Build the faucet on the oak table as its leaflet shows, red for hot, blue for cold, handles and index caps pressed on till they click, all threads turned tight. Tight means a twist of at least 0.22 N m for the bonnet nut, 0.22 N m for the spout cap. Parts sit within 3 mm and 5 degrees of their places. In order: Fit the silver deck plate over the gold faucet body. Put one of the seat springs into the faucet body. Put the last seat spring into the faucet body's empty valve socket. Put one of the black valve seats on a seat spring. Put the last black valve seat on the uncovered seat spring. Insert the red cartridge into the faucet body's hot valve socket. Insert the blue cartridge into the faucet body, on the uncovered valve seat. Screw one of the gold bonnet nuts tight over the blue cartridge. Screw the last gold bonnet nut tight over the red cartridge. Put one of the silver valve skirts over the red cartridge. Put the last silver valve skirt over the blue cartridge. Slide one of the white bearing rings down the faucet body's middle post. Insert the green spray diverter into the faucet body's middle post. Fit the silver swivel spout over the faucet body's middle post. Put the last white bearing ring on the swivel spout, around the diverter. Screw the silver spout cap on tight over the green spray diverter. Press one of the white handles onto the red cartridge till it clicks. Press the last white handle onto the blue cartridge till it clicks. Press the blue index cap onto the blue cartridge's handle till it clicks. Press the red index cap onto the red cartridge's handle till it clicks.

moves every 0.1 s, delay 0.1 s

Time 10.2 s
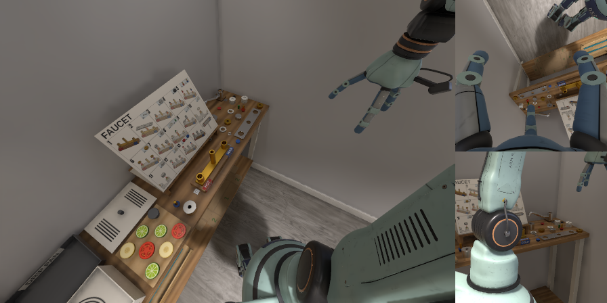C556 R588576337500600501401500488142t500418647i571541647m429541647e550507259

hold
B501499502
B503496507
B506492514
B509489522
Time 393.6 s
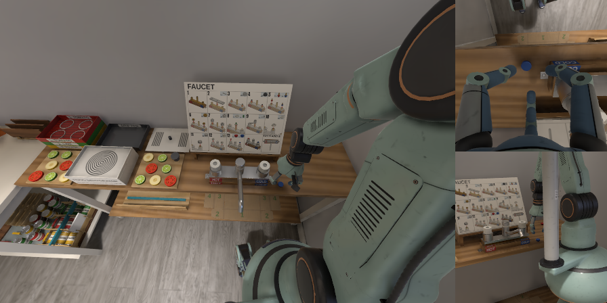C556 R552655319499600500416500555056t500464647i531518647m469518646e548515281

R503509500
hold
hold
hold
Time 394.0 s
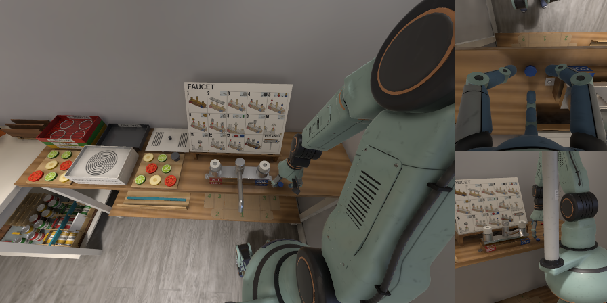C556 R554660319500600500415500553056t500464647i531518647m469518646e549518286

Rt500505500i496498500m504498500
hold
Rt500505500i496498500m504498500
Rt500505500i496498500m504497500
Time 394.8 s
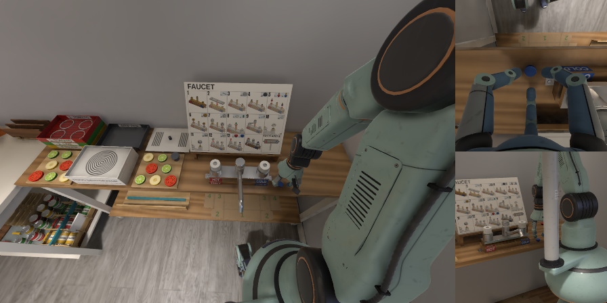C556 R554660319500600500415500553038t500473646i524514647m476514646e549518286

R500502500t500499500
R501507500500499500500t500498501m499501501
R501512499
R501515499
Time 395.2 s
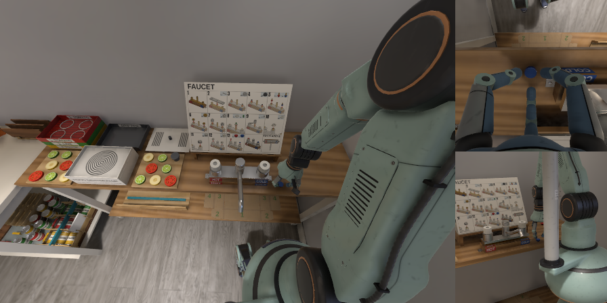C556 R554662319500600500415500553037t500474646i523513646m477514646e549519287

R500514499
R500509499
R500505500
hold
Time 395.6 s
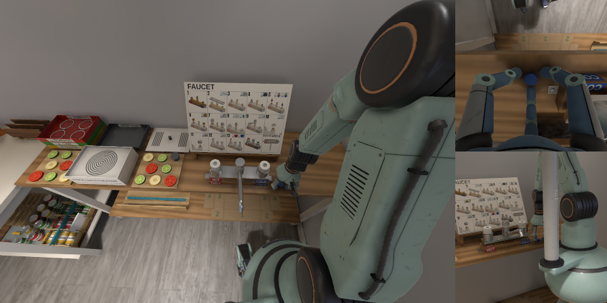C556 R554667319500600500415500553037t500473647i523513646m477513646e550522292

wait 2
Rt500505500i496498500m504497500
hold
Rt500505500i496498500m504497500
Rt500505500i496498500m504498500
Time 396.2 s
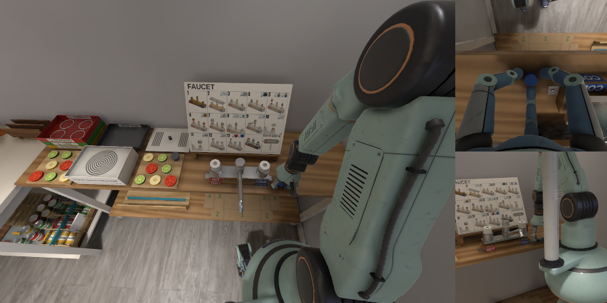C556 R554668319500600500415500553031t500477647i521512647m480512647e550523293

Rt500505500i496498500m504498500
Rt500505500i496497500m504498500
Rt500503500i496497500m502499500
Rt500503499i496498498m504498498
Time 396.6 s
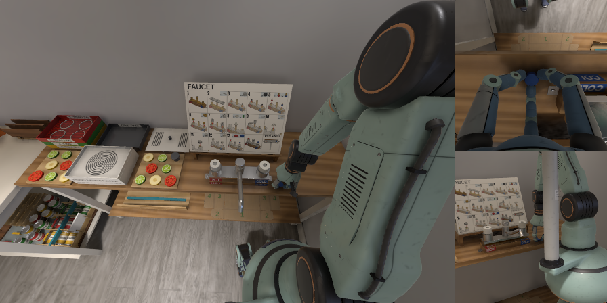C556 R554668319500600500415500553022t500482647i517510647m483510647e550523293

Rt500506497i492496496m508495496
Ri492495495m509495495
R500499500t500506497
R500496500
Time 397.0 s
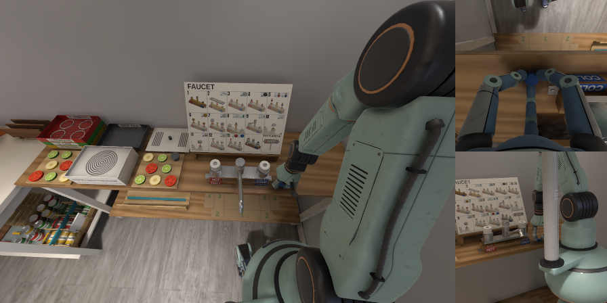C556 R554668319500600500415500553020t500483647i516509646m484509646e550523293

R500493500i492496496
R500493500
R500495500
hold
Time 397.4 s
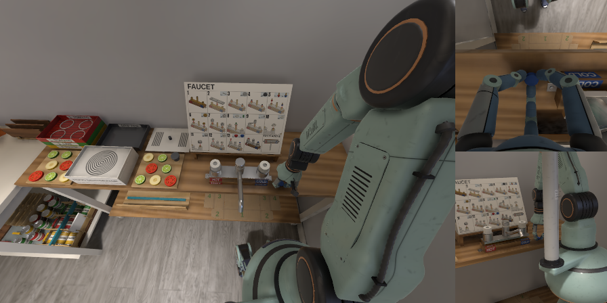C556 R554665319500600500415500553020t500483646i516509646m484509646e549521290

hold
hold
R499495500
R498488501
R495477503
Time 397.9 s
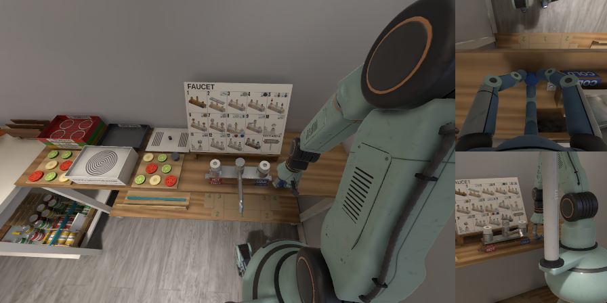C556 R554664319500600500415500553020t500483646i516509646m484509646e549520289

R492466505
R488457507
R485453509
R480456512m507496497
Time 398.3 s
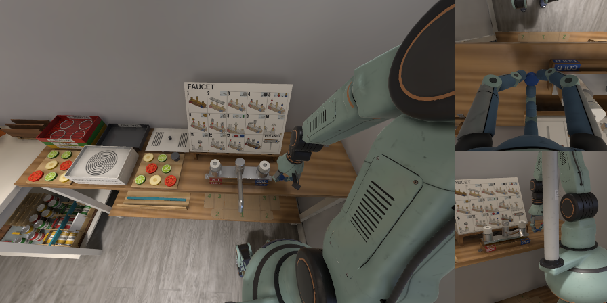C556 R550650321500600500415500553020t500483646i516509646m484509646e546513276

R475464515
R470477518
R468488518
R474497515
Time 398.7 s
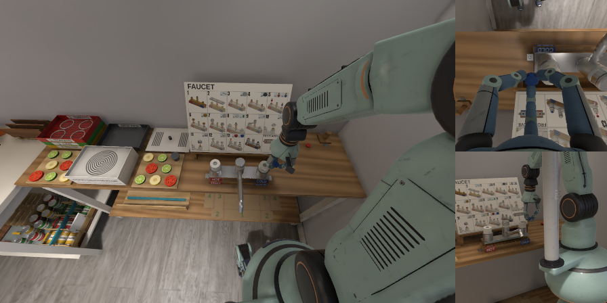C556 R540634327500600500415500553020t500483646i516509646m484509646e544509267

R483502510
R492502505
R498501501
hold
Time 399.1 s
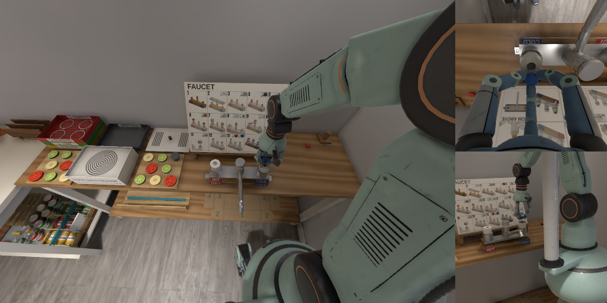C556 R532634331500600499415500553020t500483646i516509646m484509646e542511270

hold
R500501496
R501502492
R501502491
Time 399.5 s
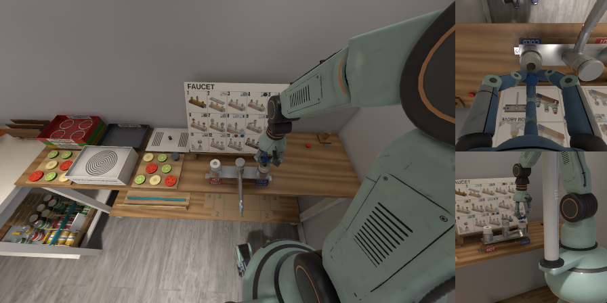C556 R532634331500600500415500553020t500483646i516509646m484509646e542511270

R500502493
R500504496
R500506499
R500507500
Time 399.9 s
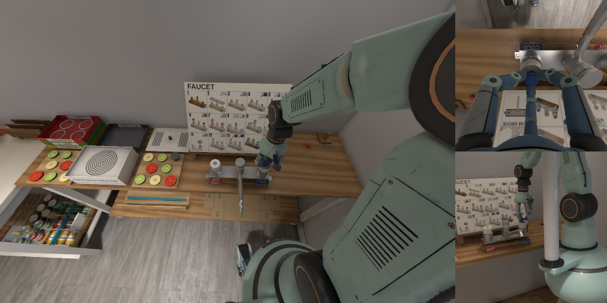C556 R532635328500600500415500553020t500483646i516509646m484509646e542510269

R500506500
R500504500
hold
hold
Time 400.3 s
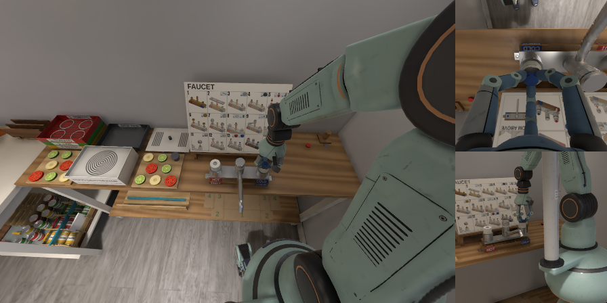C556 R532637328500600500415500553020t500483646i516509646m484509646e541511270

Rt500503499i496498499m504498499
Rt500500501i499500500m501500500
Rt500498500i502501500m498501500
Rt500495500i504502500m496502500
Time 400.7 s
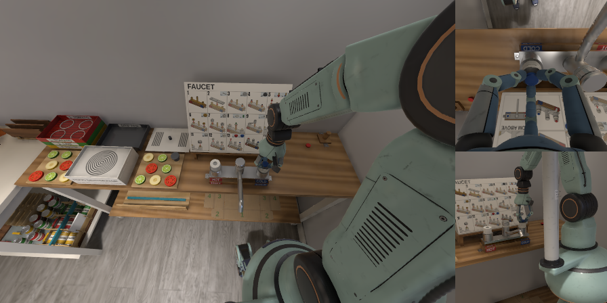C556 R532637328500600500415500553021t500483647i517510647m484509646e541511270

Rt500492500i506503500m494503500
Rt500492500i506504500m493504500
Rt500496500i507504501m493504501
Rt500499500i504502501m493504502
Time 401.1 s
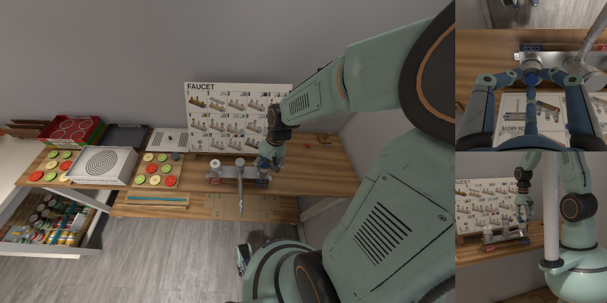C556 R532638328500600500415500553034t500474647i521513646m479512645e541511270

R500498500i500500501m499501501
R500494500m502499500
R500492500i498499500
R500492501
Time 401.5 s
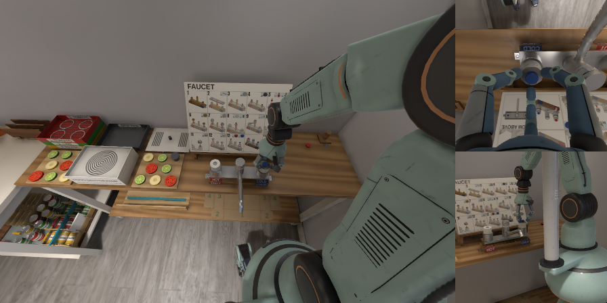C556 R532636328500600500415500553037t500474647i523513647m477513647e542510270

R500494501
R500497500
hold
hold
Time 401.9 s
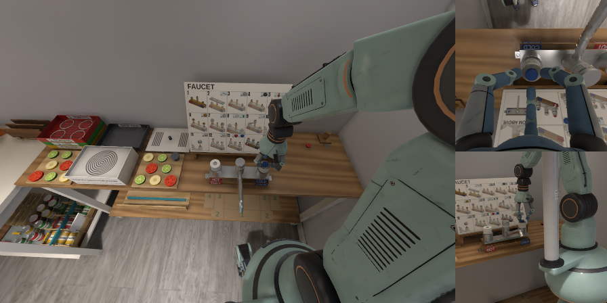C556 R532634328500600500415500553035t500474647i522513647m478513646e542510268

hold
Rt500505500i495497500m504498500
hold
Rt500505500i495497500m504498500
Rt500505500i495497500m504498500
Rt500505500i495497500m504498500
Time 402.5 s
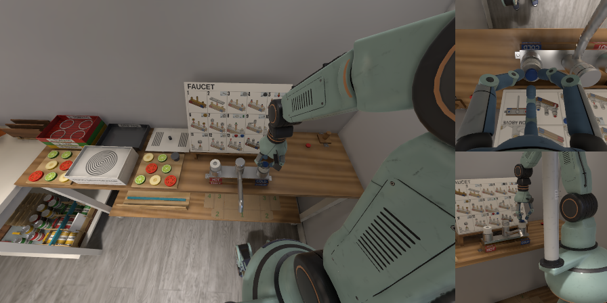C556 R532634328500600500415500553026t500479647i518510647m481511646e542510268

Rt500505500i495497500m504498500
Rt500505500i495497500m504497500
Rt500505500i495497500m504497500
Rt500505500i495497499m504497500
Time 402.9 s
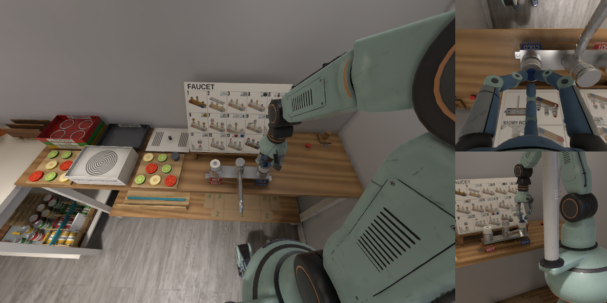C556 R532634328500600500415500553015t500485647i512507647m486509647e542510268

Rt500505500i495497499m504498500
Rt500505500i495497500m505498500
Rt500505500m505498500
Rt500505500i497498500m505497500
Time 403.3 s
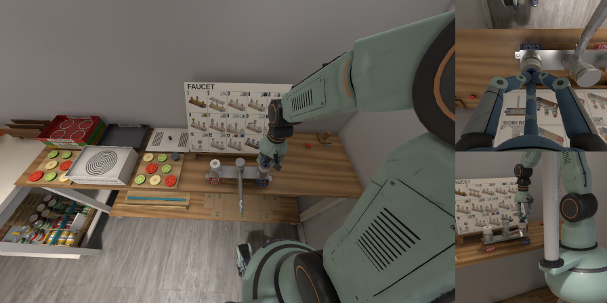C556 R532634328500600500415500553003t500491647i507504647m490506647e542510268

Ri497498499m505497499
Rt500505498i494496497m505497498
Rt500506497i493495496m506496497
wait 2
R499500500
hold
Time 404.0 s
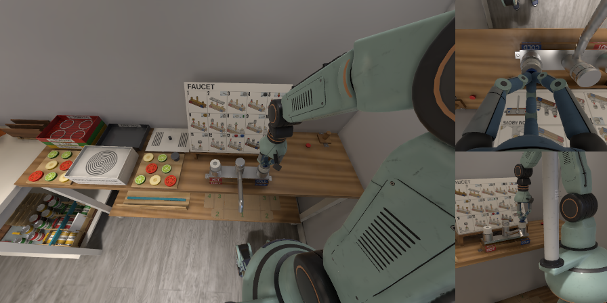C556 R532634328500600500415500553000t500493648i506504648m493504648e542510268

R500502500t500505497i494496496
R500506500
R500508500
R500511499t500507497i492495496m507496496
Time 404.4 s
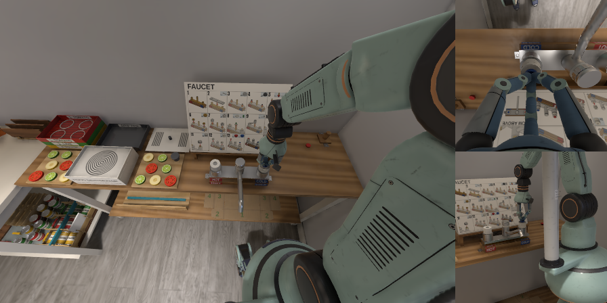C556 R531635328500600500415500553000t500493647i506504647m493504647e542510268

R500514499t500511494i486492492m512493492
R500516499t500513493i484490490m515491490
R500517500
hold
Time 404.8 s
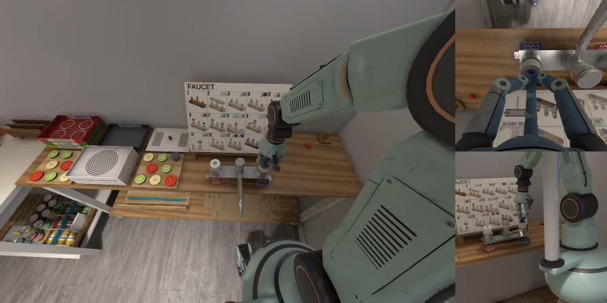C556 R531635329500600501415499553000t500494646i505504647m494504646e541510270

hold
R500513500t500509495i487492492m512493492
R501508500t500498498i499499497m500500497
R506502502t500484500i513507500m488507500
R513496505t500480501i517509501m484509501
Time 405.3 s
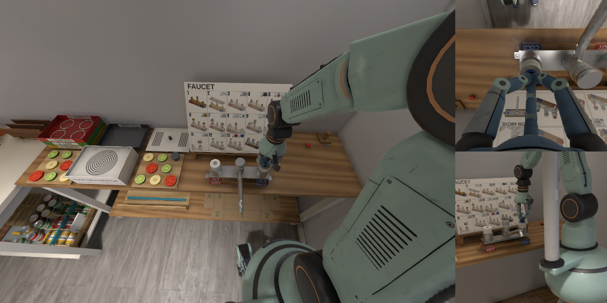C556 R531635328500600500415500553000t500494646i506504646m494504646e542510269

R524495509500502500500t500483501i517509501
R533499512500503500500i509505501
R539505516500503500500m496502500
R542510519500503499500
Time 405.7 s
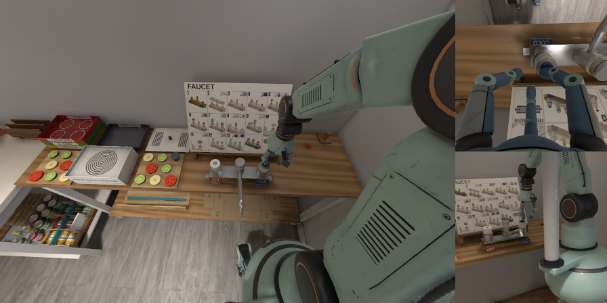C556 R541634332499600499416500555035t500474646i522513646m479512647e544511270

R542513521500503499500
R541514523501504499500
R540515525501504499500
R539516526500503500500
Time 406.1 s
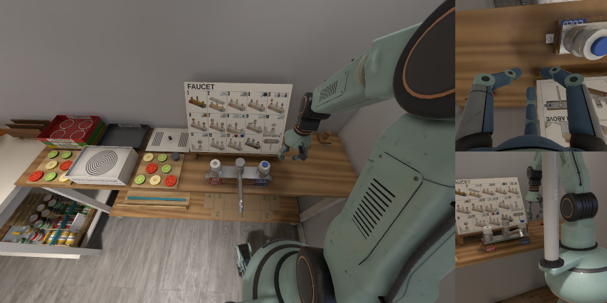C556 R559639341499600500419500559037t500473646i523513647m477513647e550515281

R537517527500503500500
R537518528501503499500
R536518529501503499500
R534519529501503499500
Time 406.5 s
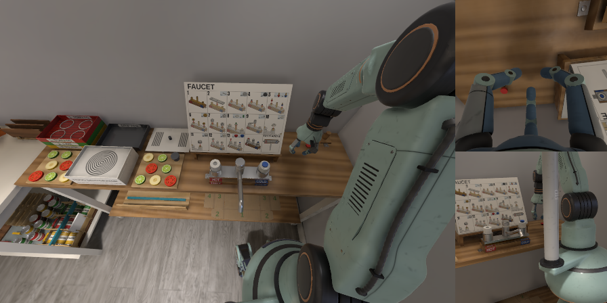C556 R576647353499600499422500563037t500473646i523513647m477513647e558524293

R534519530500503499500
R534519530
R531518528501502500500
R527516524
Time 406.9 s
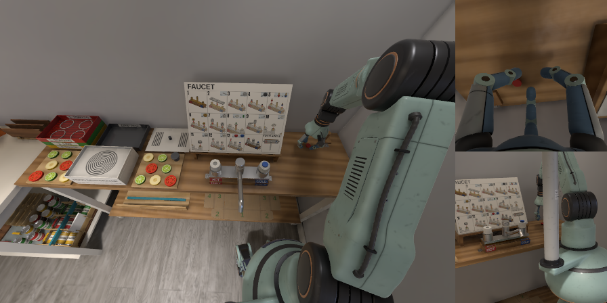C556 R591655366500600499424501566037t500473646i523513647m477513647e567537305

R520512518501501499500
R513508512
R506503506
R501501501500501500500
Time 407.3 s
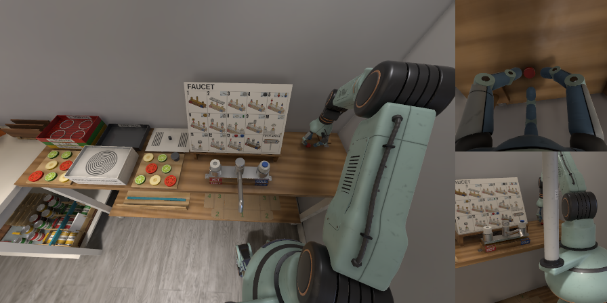C556 R600660374500600499426500567037t500473646i523513647m477513647e572546311

hold
hold
R500504500
R500509500501500500500
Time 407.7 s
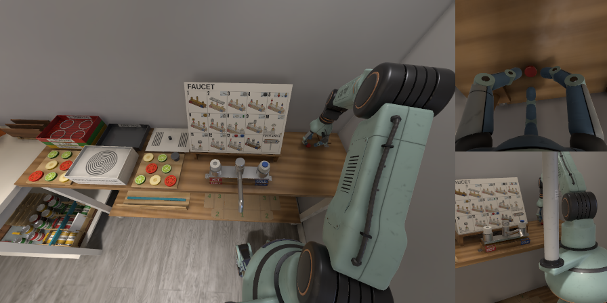C556 R601660375500600499426500568037t500473646i523513647m477513647e573547311

R500514499
R501515499
R501512500
R500508500
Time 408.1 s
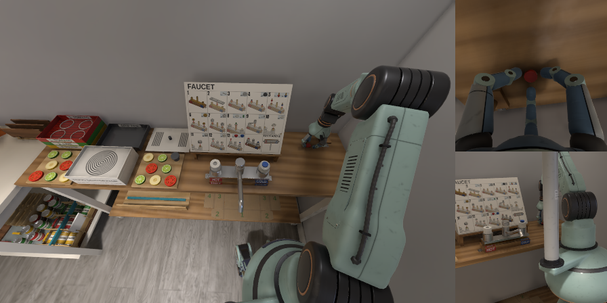C556 R601665374500600500426500568037t500473646i523513647m477513647e573549312

hold
hold
hold
Rt500504500i495497500m504498500
hold
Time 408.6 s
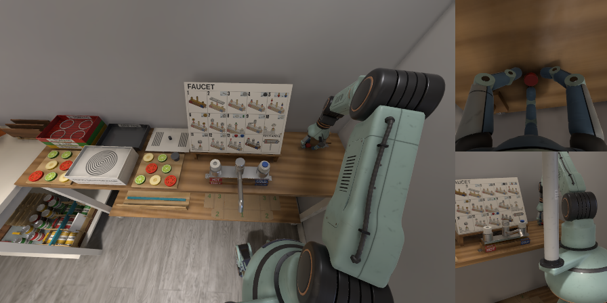C556 R601668374500600500426500568037t500473646i523513647m477513647e574550313

Rt500504500i495497499m504498500
Rt500504500i495497499m504497500
Rt500504500i495497500m504497500
Rt500504500m504497500
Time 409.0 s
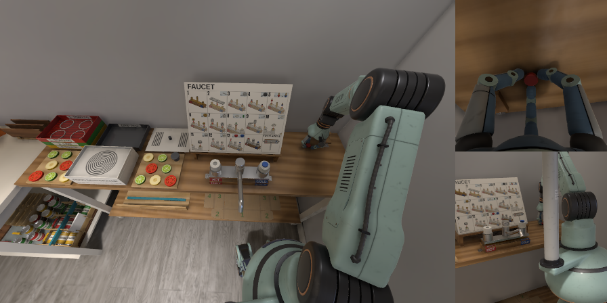C556 R601667374500600500426500568026t500478646i517510646m481511647e574550313

Rt500504500i501500500m501500500
Rt500502499i496498498m504498498
Rt500505497i492495495m508495495
Rt500505497i490495495m509494495
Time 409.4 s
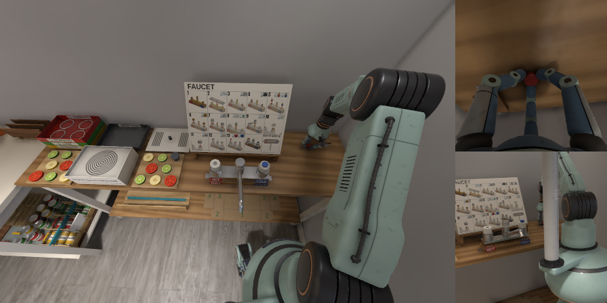C556 R601667374500600500426500568022t500481647i516509647m483510647e574550313

R500499500i492496496m508496496
R500496500
R500494500
R500493500
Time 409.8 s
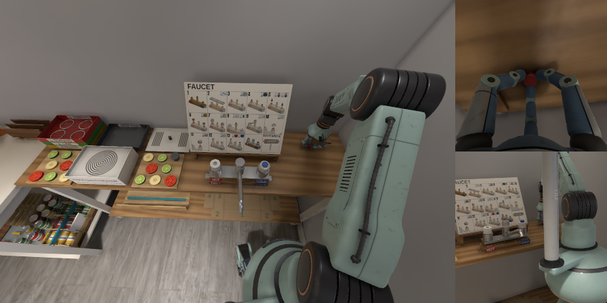C556 R601667374500600500426500568020t500481646i515508646m484509646e574550313

R500494500
hold
hold
hold
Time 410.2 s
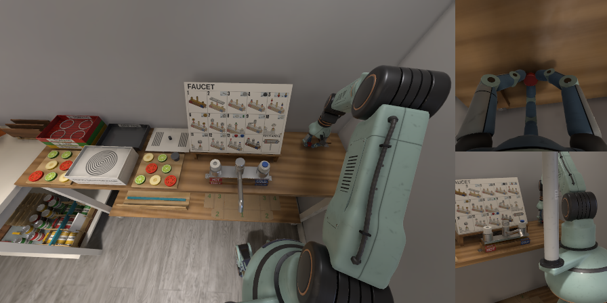C556 R601664374500600500426500568020t500481646i515508646m484509646e573548312

R498497498
R494492495
R487485489
R479480483
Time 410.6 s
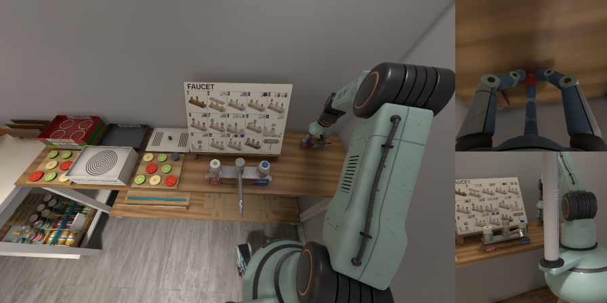C556 R599662373500600500426499568020t500481646i515508646m484509646e572547311

R470477476
R465476472
R462475470
R461475469
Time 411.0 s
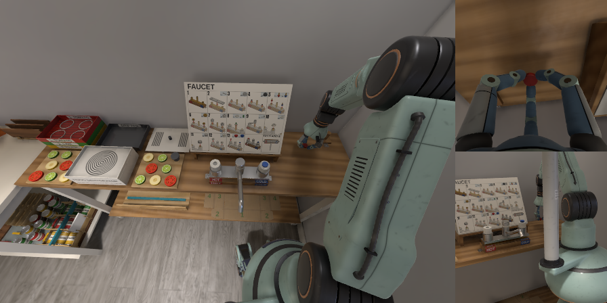C556 R586652362500600501426499568020t500481646i515508646m484509646e565534302

R462476469499499500500
R462475470
R461476472
R459477475
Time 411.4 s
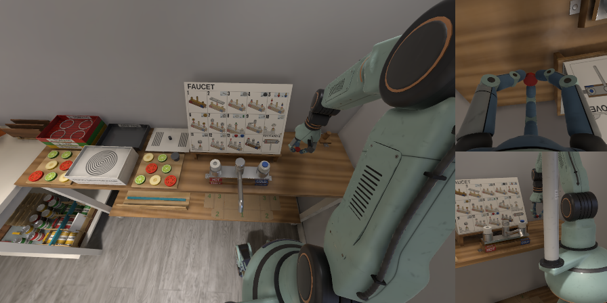C556 R569641349500600501426500567020t500481646i515508646m484509646e555521289

R456481482
R453485490
R450488498
R448490502
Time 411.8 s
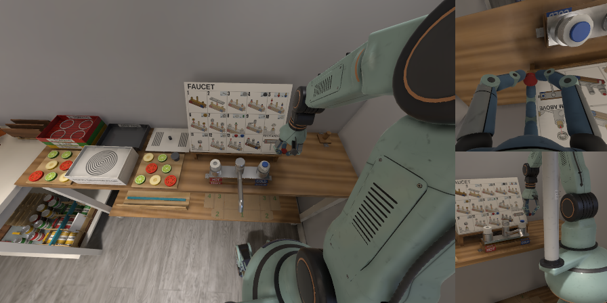C556 R549634342501600501426500567020t500481646i515508646m484509646e547514277

R447491504
R446491504
R447491504
R447492502
